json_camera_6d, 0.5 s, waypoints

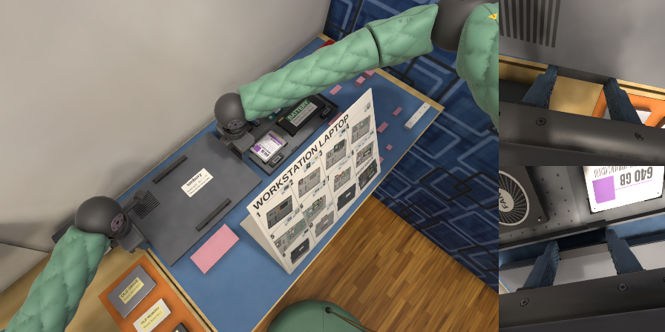R -37 -46 866, 3 43 90, 71 63 -32, 59. L -304 195 761, 3 43 90, 71 63 -32, 59. Base. Camera 793, -2 -42 -90
{"right": {"position": [-0.037, -0.046, 0.866], "rotation": [0.706, -0.648, 0.285, 0.707, 0.631, -0.318], "gripper": 0.059}, "left": {"position": [-0.304, 0.195, 0.761], "rotation": [0.706, -0.648, 0.284, 0.708, 0.631, -0.319], "gripper": 0.059}, "base": [0.000, 0.000, 0.000]}

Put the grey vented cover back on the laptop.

{"right": {"position": [-0.016, -0.079, 0.845], "rotation": [0.707, -0.648, 0.285, 0.707, 0.631, -0.319], "gripper": 0.047}, "left": {"position": [-0.283, 0.163, 0.739], "rotation": [0.706, -0.649, 0.284, 0.707, 0.631, -0.318], "gripper": 0.047}, "base": [0.000, 0.000, -0.001]}
